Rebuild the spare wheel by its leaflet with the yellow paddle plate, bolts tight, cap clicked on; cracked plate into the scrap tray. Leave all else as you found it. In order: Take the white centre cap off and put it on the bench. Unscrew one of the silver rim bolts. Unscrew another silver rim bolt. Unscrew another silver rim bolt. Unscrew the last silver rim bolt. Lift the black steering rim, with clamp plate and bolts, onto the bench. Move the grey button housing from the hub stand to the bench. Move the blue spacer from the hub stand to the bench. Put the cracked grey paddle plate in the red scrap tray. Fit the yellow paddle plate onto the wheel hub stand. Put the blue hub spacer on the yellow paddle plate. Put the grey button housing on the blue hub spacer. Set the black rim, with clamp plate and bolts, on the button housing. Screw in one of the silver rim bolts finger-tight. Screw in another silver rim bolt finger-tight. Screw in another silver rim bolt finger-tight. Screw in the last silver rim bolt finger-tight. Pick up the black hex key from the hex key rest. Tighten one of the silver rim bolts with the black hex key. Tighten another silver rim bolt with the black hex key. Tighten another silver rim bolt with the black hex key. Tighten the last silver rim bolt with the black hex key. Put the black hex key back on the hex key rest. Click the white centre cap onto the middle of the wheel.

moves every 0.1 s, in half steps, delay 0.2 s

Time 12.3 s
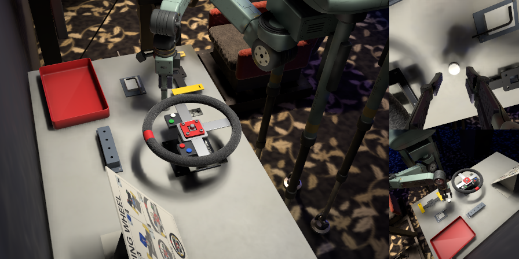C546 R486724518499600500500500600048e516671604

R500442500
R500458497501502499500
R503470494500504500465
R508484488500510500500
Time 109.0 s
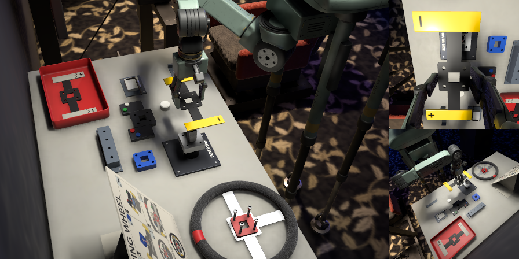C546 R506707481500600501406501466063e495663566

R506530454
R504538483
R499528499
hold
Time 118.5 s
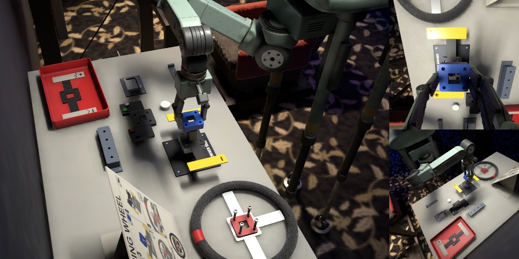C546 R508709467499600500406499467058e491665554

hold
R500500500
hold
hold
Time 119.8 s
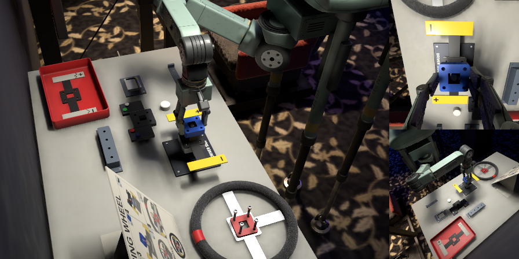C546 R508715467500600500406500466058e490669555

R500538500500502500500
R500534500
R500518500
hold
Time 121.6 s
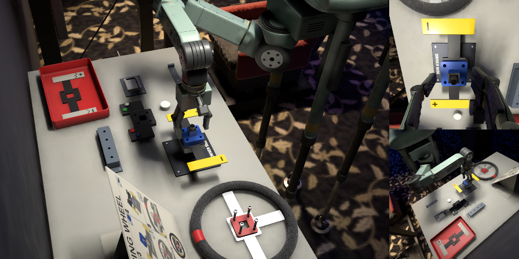C546 R508716468500600500406500467071e490669555

R469490528501500499515
R453504543
R440516555
R435522559
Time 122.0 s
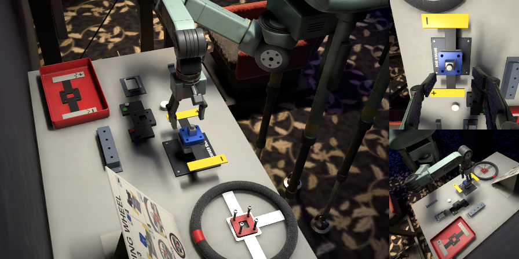C546 R501713474500600500406500467076e491670562

R431524564
R431524564
R431526564e522510556
R432526562e527494554
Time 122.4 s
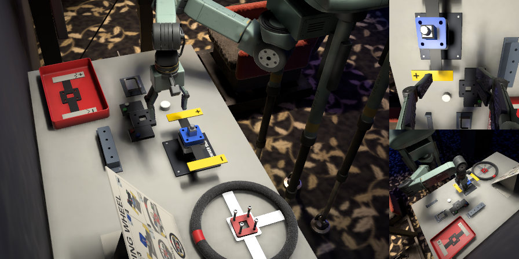C546 R486718487501600500406501467086e493677575

R434530561e523504546
R444546551
R459560538
R476564522
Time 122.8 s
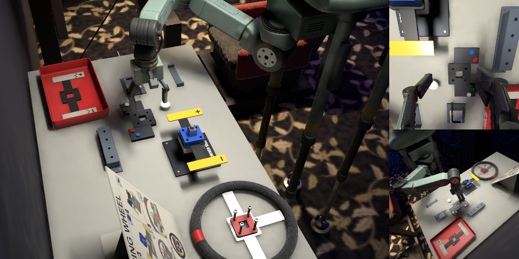C546 R473726500501600500406501467086e497679585

R493556507500498503500
R500534500
hold
hold
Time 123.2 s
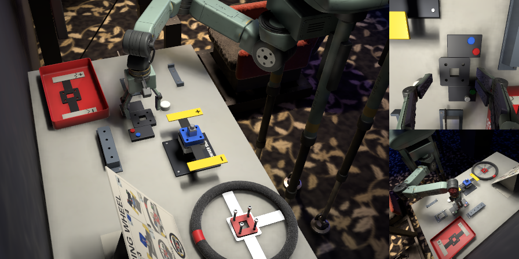C546 R469737502500600500406500466086e497685588

hold
hold
R497514500
R496528501
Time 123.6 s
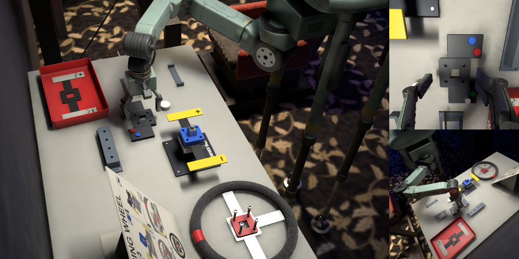C546 R469737502500600500406500466086e497685588

R497532500
R500526500
R503516500
hold
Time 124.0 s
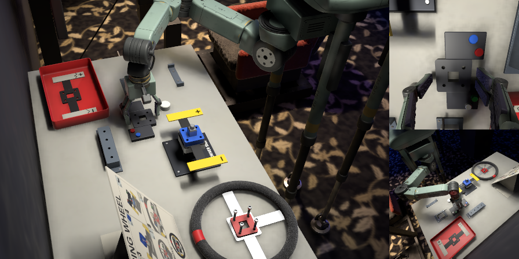C546 R469743502500600500406500466086e497688588

hold
R499498499500500500481
hold
R500500500
hold
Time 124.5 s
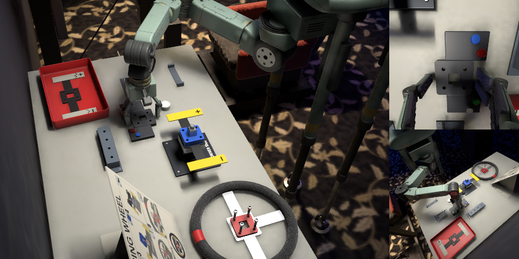C546 R469744502500600500406500466086e497688588

hold
hold
hold
hold
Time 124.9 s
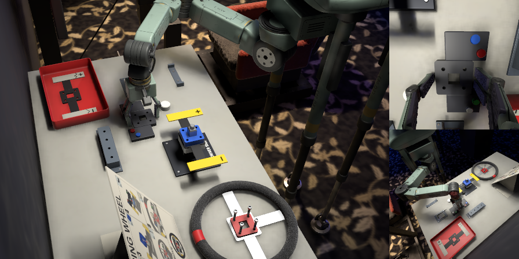C546 R469744502500600500406500466072e497688588

hold
R500500500500500500494
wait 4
R499470501
R500440500
R501424499
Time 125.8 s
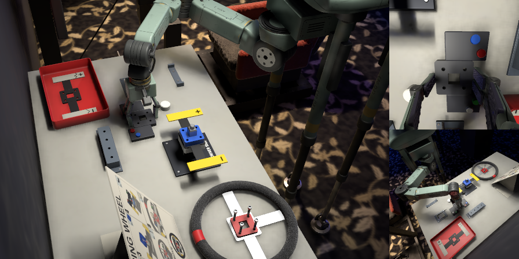C546 R469743502500600500406500466072e497687588

R503422497
R513420488
R528424474
R544440457
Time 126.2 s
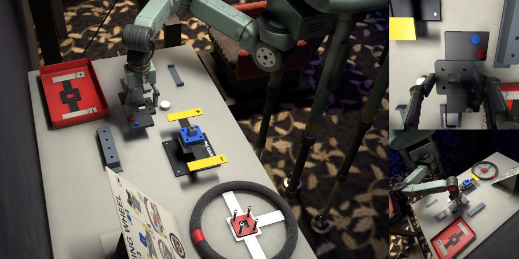C546 R469727502500600500406500466072e498679586

R562458443
R569470436
R571474435
R571476435
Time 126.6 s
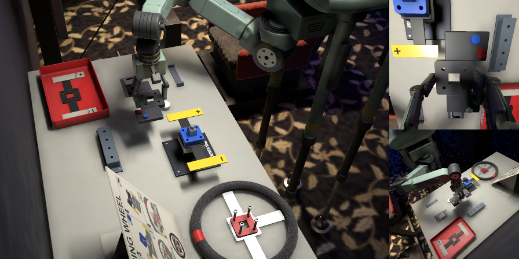C546 R481715492500600500406500466072e496671578

R571476435
R568476438
R566480439e491478437
R557492447e480508440
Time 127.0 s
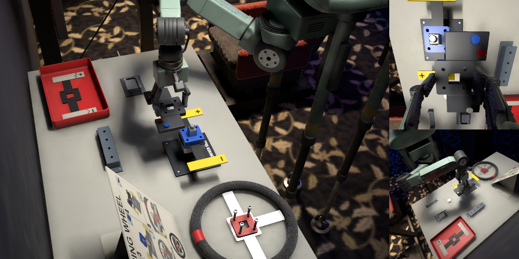C546 R496710478500600500406500466072e494664565

R544506459e478522450
R525524477
R509534492
R503524500
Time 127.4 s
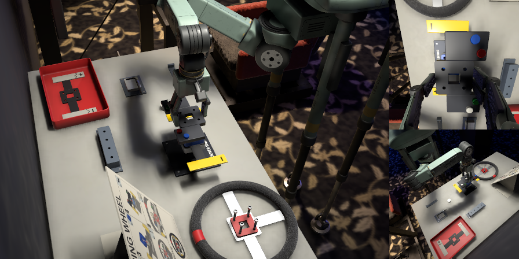C546 R508709467500600500406500466072e491666554

R500508500
R500498500500502500500
R500498500
hold
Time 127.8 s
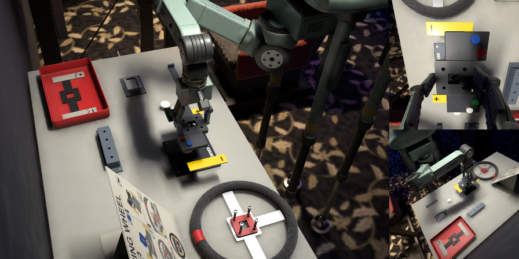C546 R508714467500600500406500466072e490667555

hold
R500502500500498500500
R499504501
R499508501
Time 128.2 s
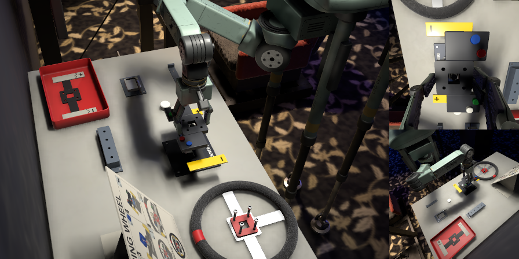C546 R508714467500600500406500466072e490667555

R501510501
R501510501
R500512500
R500522500
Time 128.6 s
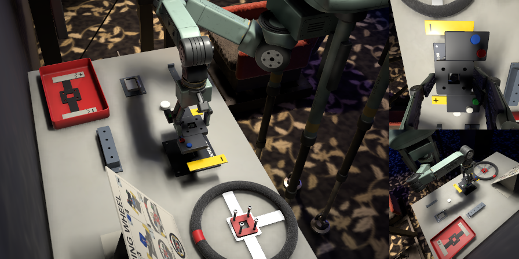C546 R508716467500600500406500466072e490668555

R500530500
R500520500
hold
R500500500
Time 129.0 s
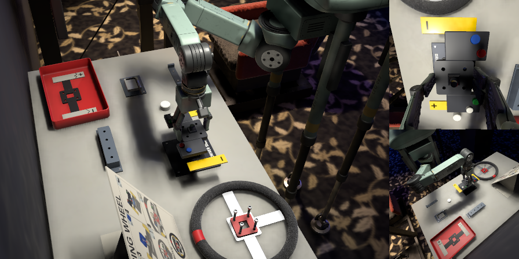C546 R508721467500600500406500466072e489670555

hold
R500502500500500500513
hold
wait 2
R500496500
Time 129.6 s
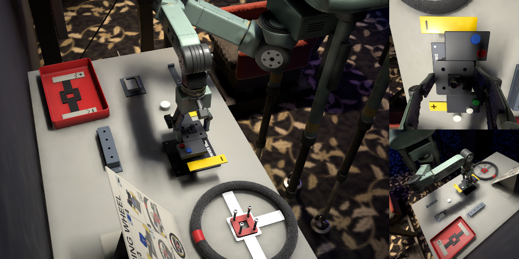C546 R508721467500600500406500466077e489670555

R501476499
R503458494500498500500
R512462478500492500500
R524478459500484500525
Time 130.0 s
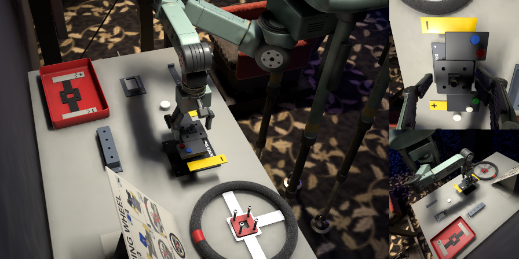C546 R508717467500600500406500466085e490668554

R534496439500478500500
R540508428500474500500
R546514417500470500500
R549514412499468501500
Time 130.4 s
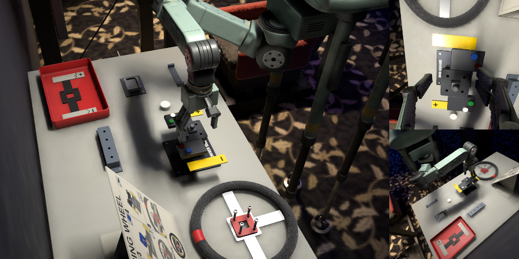C546 R514714457500600500411500454092e489667540

R551514410499468501500
R552514409499468501500
R549516412497468500500
R551516410499468499500
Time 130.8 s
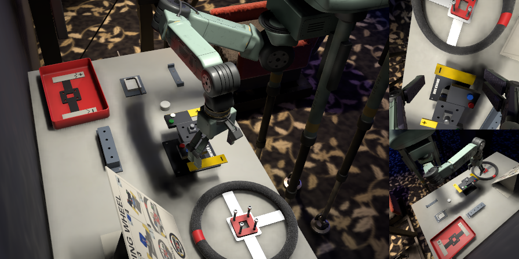C546 R525717438500600501425501434110e492668518

R551516410499468499500
R551516410497468500500
R546524420499470501500
R541534430499474501500
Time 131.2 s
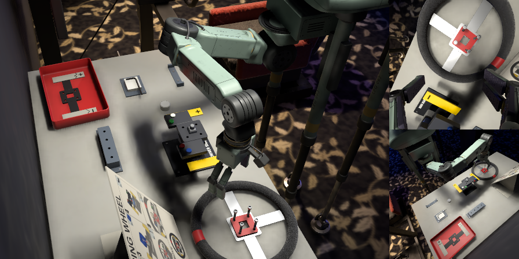C546 R536720418501600501443501418110e500672497

R525544456497484500500
R509548483497494500500
R501530499
hold
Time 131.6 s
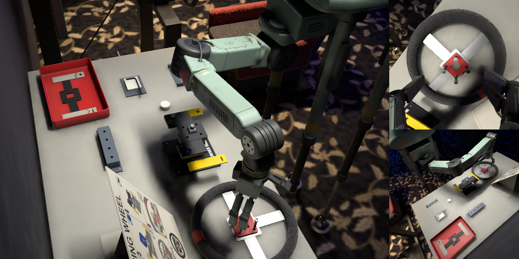C546 R544728406500600501457501410110e505677487

hold
R499500499
hold
hold
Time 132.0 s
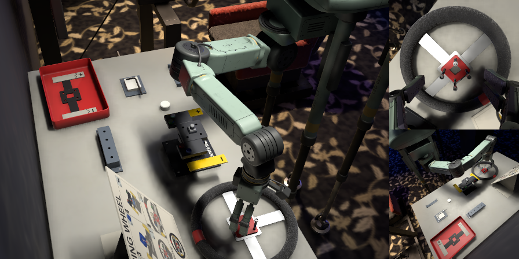C546 R544731406500600500457500410110e505677487

R500520500
R500540500
R499548499500498500500
R500548500
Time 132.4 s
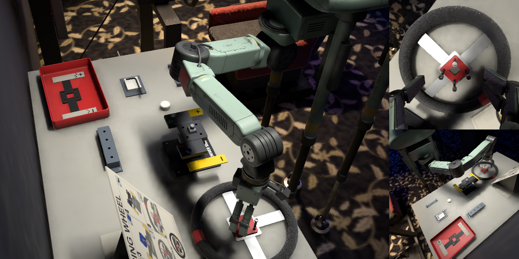C546 R544734406500600500457500410110e504679487

R500546500
R500538500
R500522500
hold
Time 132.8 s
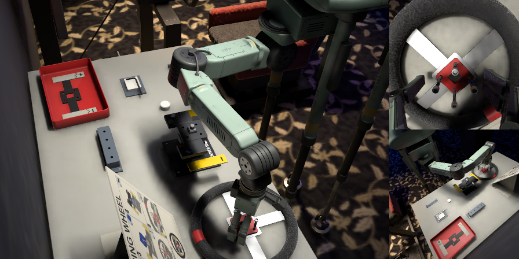C546 R544743406500600500458500409110e503683486

hold
R500500500500500500482
R500500500
hold
hold
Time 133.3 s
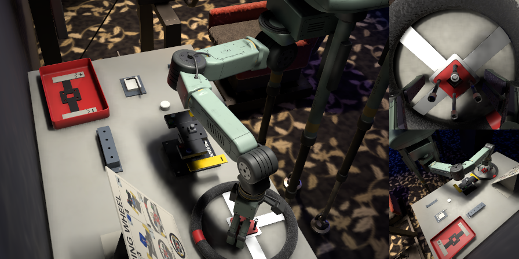C546 R544746406500600500458500409108e503684486

hold
hold
hold
hold
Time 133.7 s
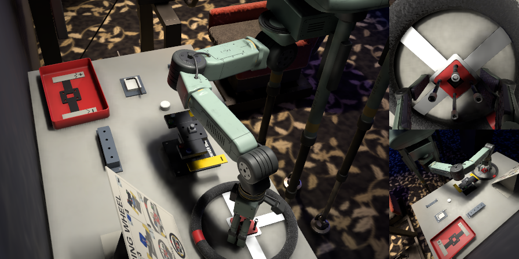C546 R544746406500600500458500409097e503684486

R500470500
R500436500
R500406500
R503394500
R501394499
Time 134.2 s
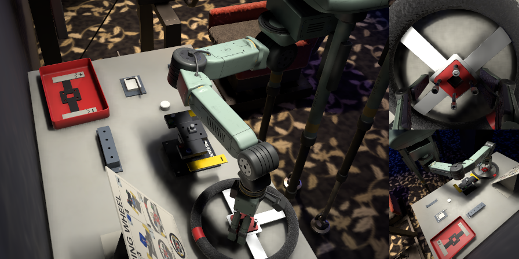C546 R544737406500600501458501409097e504679487

R499400501
R492404512
R485408528
R472426553
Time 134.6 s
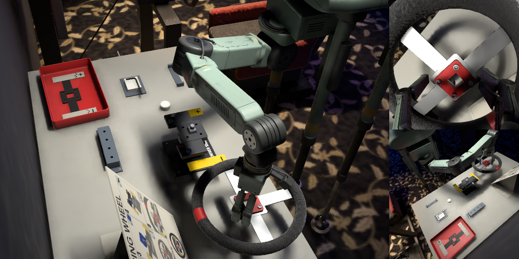C546 R544716406500600501458501409097e508669488

R462446571
R454468580
R451484588
R449490590
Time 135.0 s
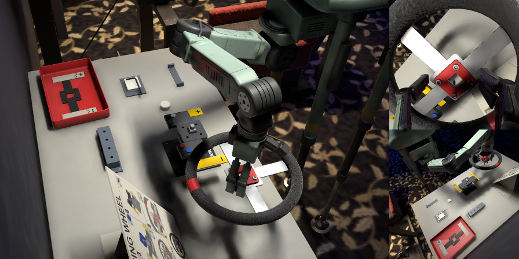C546 R537702418500600500458499409097e501664501

R451492588
R451492588501502499500
R449492590
R451490588
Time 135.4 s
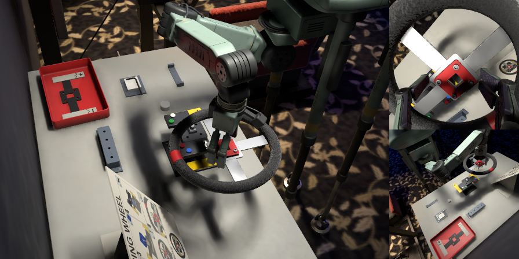C546 R526700437500600500458499409097e493664521

R451492588
R454492583
R458496576
R468512559e499512566
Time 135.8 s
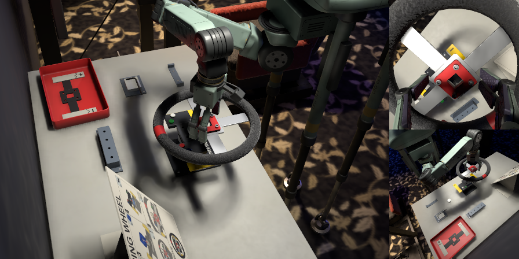C546 R516699454500600499458499409097e490667536

R479532539e505500555
R491540517e501504531
R497538506e497514514
R500524500e497510506
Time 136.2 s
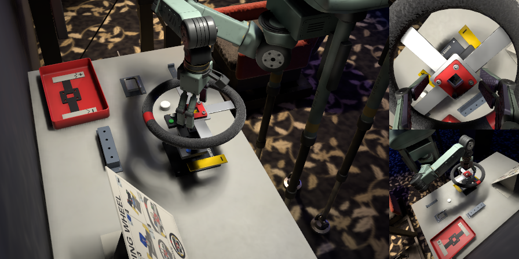C546 R509704468500600500457500410097e489670552

hold
R501494501
hold
hold
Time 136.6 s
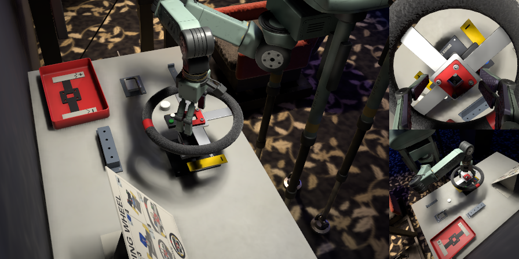C546 R509709468500600500457500410097e489671553

hold
R500496500
R499498499500498500500
R500502500
R500506500
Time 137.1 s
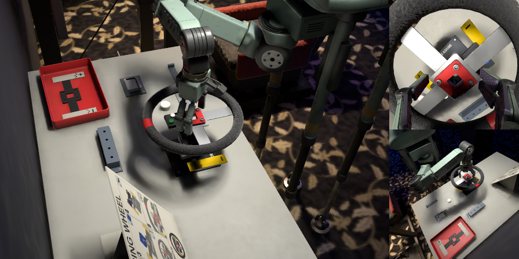C546 R509709468500600500457500409097e488671553

R500510500
R500512500
R501510501
R501506501
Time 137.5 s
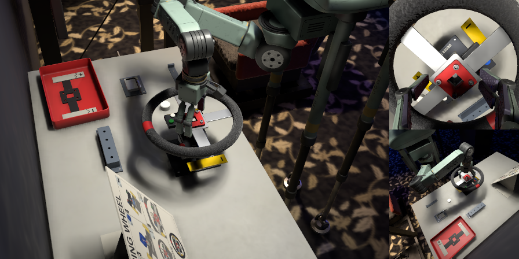C546 R508712468500600500458500409097e488673553

hold
hold
R500494500
hold
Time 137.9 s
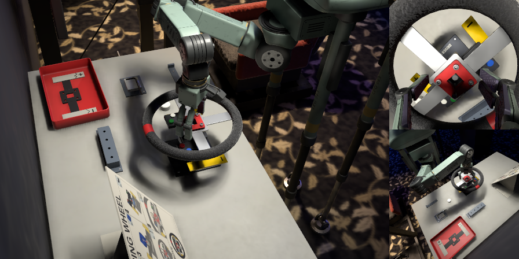C546 R508714468500600500458500409097e488674553

hold
R500500500
R501504501
R501506501
R500506500
R500506500
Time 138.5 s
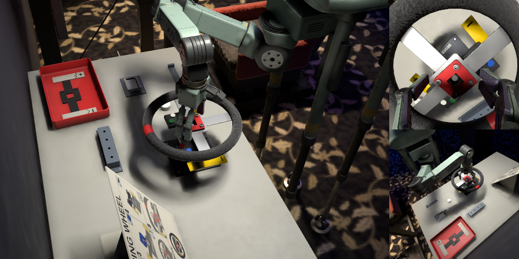C546 R509715468500600500458500409097e488674553

R501506501
R501506501
R500506500
R500508500
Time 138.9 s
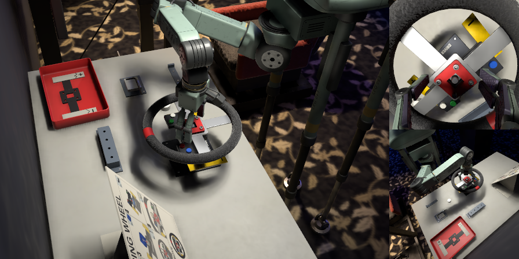C546 R509718468500600500458500409097e487676554

R500508500
hold
hold
R500504500500500500510
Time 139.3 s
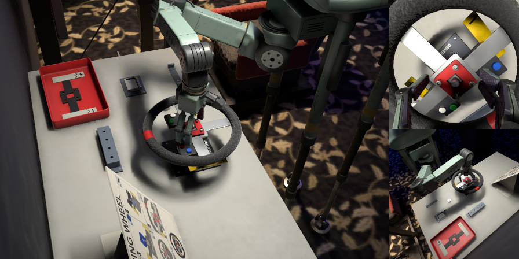C546 R508720468500600500458500409097e487676554

hold
hold
hold
R500496500
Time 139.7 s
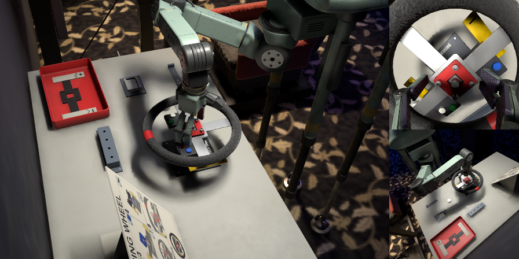C546 R509721468500600500458500409104e487677554

R500476500
R500456500
R501454499500496500500
R501464499500488500500
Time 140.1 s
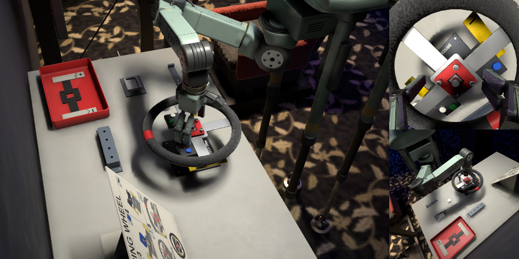C546 R508717468500600500458500409107e488674554

R503478497500472500500
R506490495500456500460e496504487
R507498490500434500460e500494489
R510500488500416500460e501494486
